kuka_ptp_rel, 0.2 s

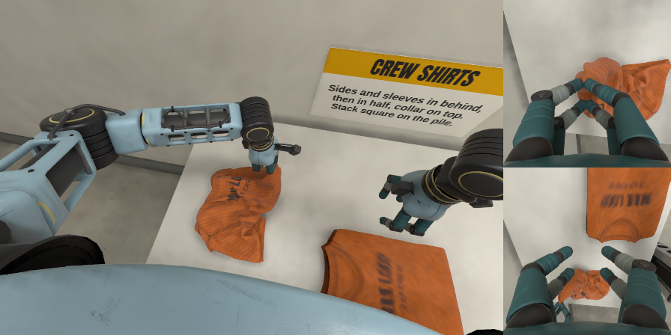R joints 96 79 -108 140 76 -79 -117, 340 -248 1118, 9 0 -100, -100 0 -9, 39, tips 19 -28 131, 19 28 131, -19 28 131, -19 -28 131. L joints 60 29 -82 100 57 -76 67, 455 35 1021, 16 -14 -98, -98 6 -17, 0, tips 19 2 130, 19 -13 130, -19 -7 132, -19 4 132. Torso joints 902. Base. Head 12 60. Camera 119 12 1585, 48 10 -87, 20 -98 0

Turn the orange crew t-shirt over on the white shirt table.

R: PTP_REL {A1 -2.52, A2 5.54, A3 -1.82, A4 0.70, A5 -3.77, A6 2.35, A7 -4.00}
R: GRIP(39.6)
L: PTP_REL {A1 -2.50, A2 -3.96, A3 -1.50, A4 -5.55, A5 -3.40, A6 4.60, A7 -1.14}
